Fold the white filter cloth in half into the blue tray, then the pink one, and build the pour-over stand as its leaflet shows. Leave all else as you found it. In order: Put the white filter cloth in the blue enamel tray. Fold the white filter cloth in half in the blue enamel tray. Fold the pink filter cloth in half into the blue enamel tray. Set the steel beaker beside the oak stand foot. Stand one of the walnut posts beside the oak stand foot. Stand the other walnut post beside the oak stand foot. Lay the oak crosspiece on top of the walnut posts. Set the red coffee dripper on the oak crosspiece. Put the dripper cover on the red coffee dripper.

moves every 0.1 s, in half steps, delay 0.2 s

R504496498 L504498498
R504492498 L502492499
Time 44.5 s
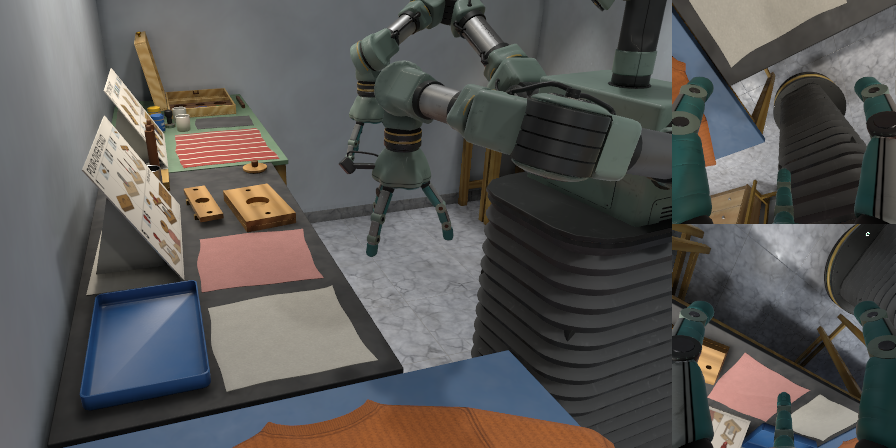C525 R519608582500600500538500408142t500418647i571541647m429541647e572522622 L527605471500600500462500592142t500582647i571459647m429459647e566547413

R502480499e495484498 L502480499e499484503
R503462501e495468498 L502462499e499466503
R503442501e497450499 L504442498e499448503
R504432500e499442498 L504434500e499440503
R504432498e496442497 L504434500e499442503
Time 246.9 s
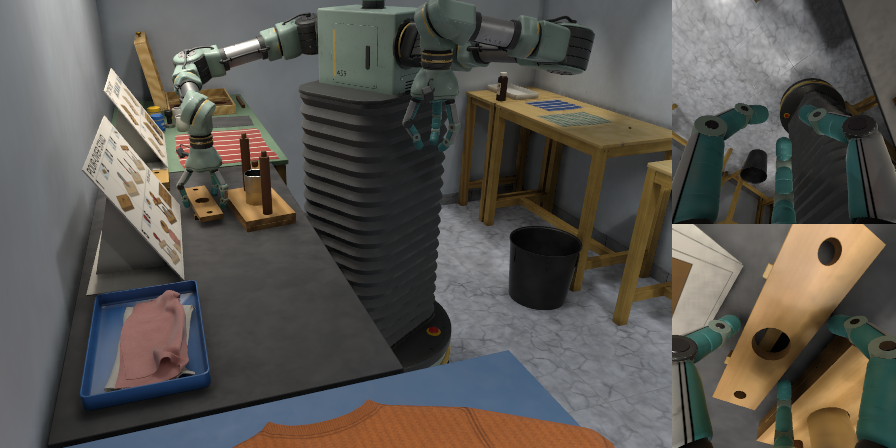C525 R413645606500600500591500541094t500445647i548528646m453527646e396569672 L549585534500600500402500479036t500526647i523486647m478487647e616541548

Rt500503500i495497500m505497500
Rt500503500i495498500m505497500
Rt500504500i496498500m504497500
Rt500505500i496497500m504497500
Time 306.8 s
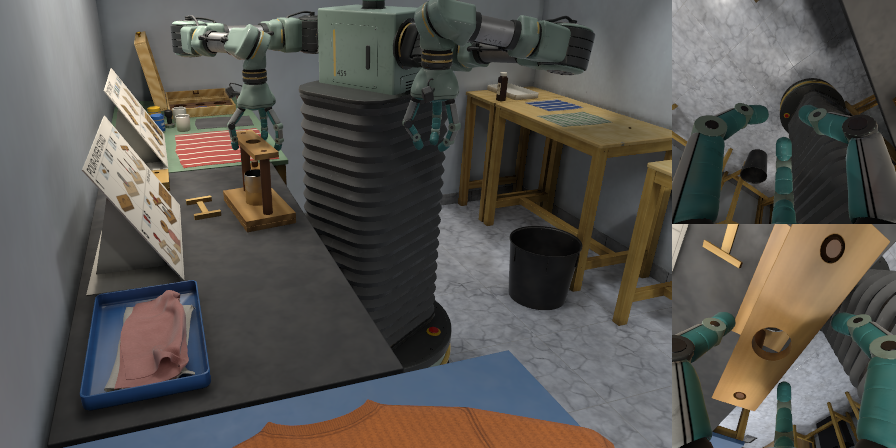C525 R450604602500600500591500542105t500439647i552530647m448530646e402546652 L549585534500600500402500479036t500526647i523486647m478487647e616541548

R490440507500502500500
R457422521500508500500t500504500i496498500m505497500
R417428539500514500500t500502500i496498500
R379456554500522500500t500502500
R359482563500524500500t500502500
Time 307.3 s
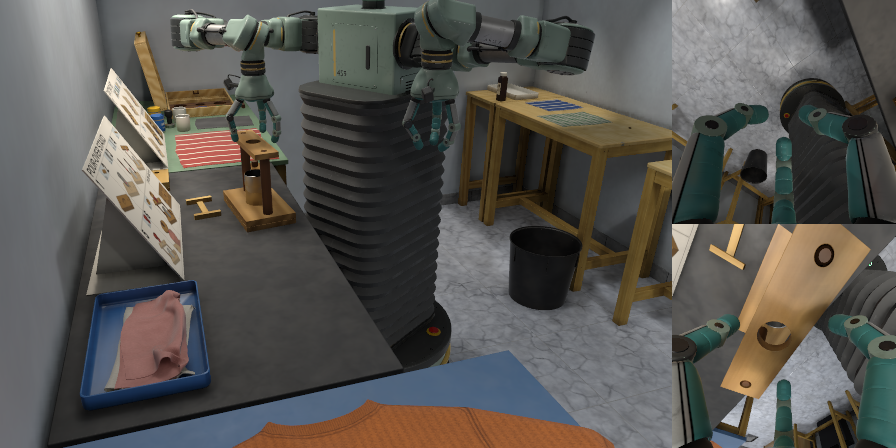C525 R447596603500600500592500540096t500444647i548528647m452527646e400539657 L549585534500600500402500479036t500526647i523486647m478487647e616541548

R349508566500526500500t500499500i498499500m502499500
R349520566500526500500t500504500i492495500m509495500
R351528565500526500500t500501500i498498500m503498500
R351532565501526502500t500502500i502501500m498501500
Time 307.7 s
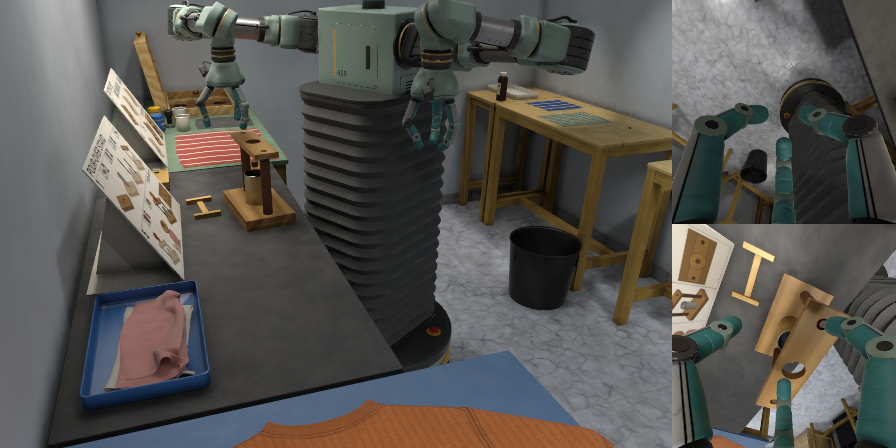C525 R425593612500600500596500527091t500445647i545527647m454526646e393539678 L548584534500600500402500479036t500526647i523486647m478487647e616541548

R351532565501526502500
R351534565501526502500m497502500
R351534565498524501500
R351534565498524501500
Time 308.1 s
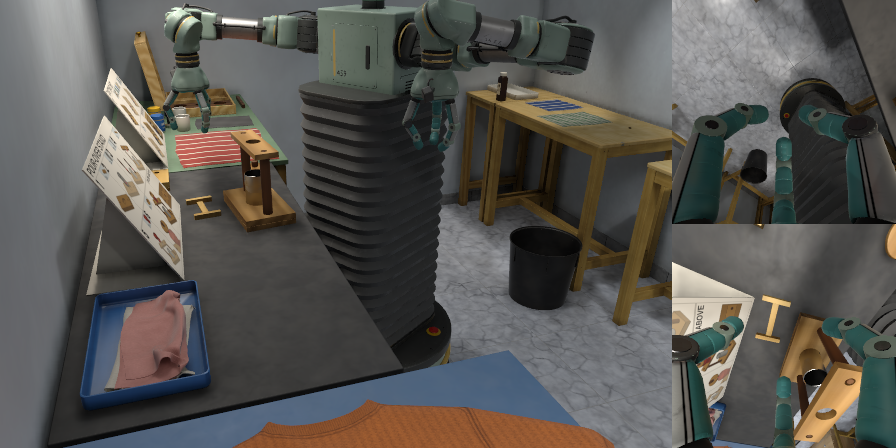C525 R400598622500600501599500512089t500447647i545526647m455526647e391542694 L549585534500600500402500479036t500526647i523486647m478487647e616541548

R351534565499526503500
R351534565501526502500
R353538564501526502500
R354542563501524502500
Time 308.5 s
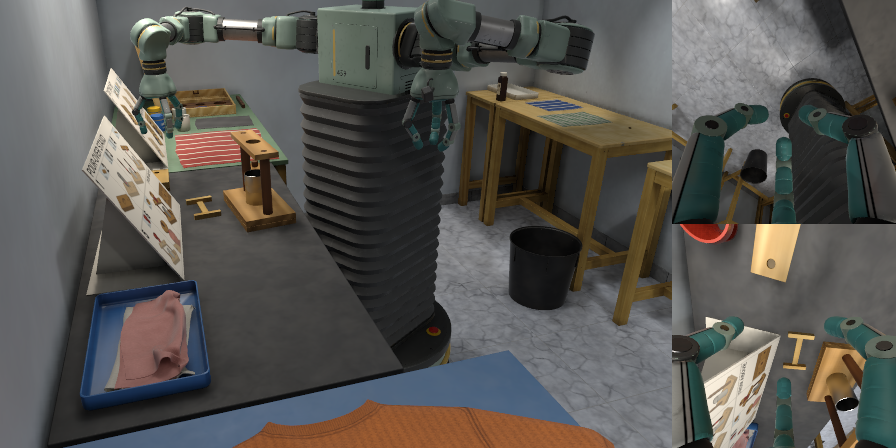C525 R376604633501600500600499498090t500447647i546526647m454526647e391545702 L549585534500600500402500479036t500526647i523486647m478487647e616541548

R363552561499524503500
R373560555499522503500
R405566543499518503500
R438564528
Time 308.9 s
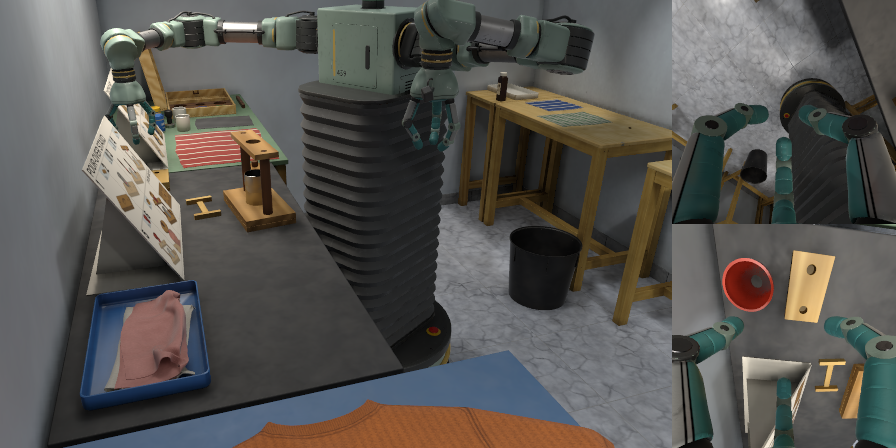C525 R352612643501600500599499484090t500447647i546526647m454526647e391549700 L549585534500600500402500479036t500526647i523486647m478487647e616541548

R471546513501506502500
R488524504
hold
hold
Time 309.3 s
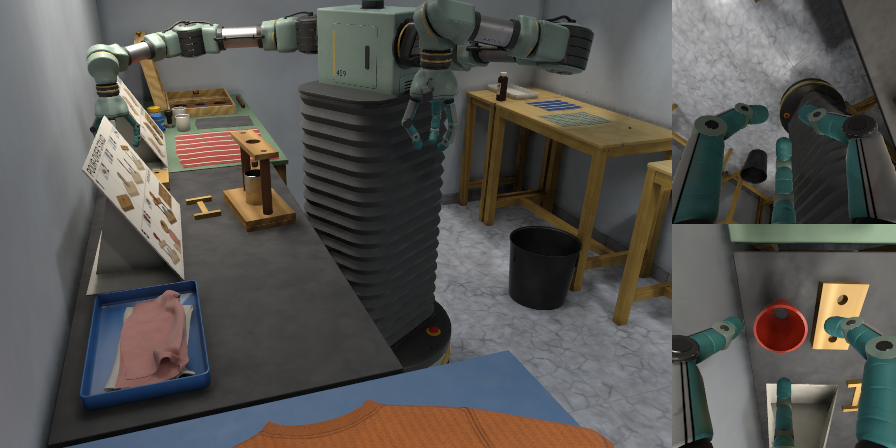C525 R341622647501600500598500478090t500447647i546526647m454526647e391553696 L548585534500600500402500479036t500526647i523486647m478487647e616541548

hold
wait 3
R504496500
hold
R504496500
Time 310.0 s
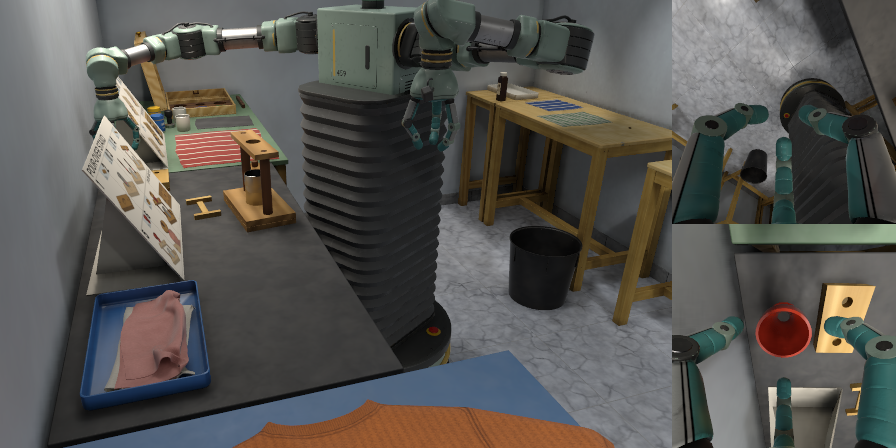C525 R341622647500600501597500478090t500447647i546526647m454526647e391554696 L548585534500600500402500479036t500526647i523486647m478487647e616541548

hold
hold
R502512499
R503528496498500501500
R502544495
